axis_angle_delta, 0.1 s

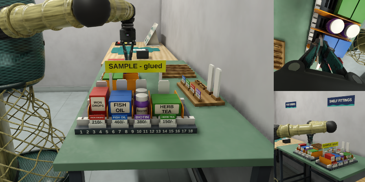R 614 -242 149, 1 0 -100, -94 33 -1, 8. Base. Camera 222 -1395 384, 33 88 -33, 93 -36 -1

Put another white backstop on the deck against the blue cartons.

position: -0.1 0.1 -0.9; rotation: 0.69 -0.07 0.72 0.7; gripper: 0.0
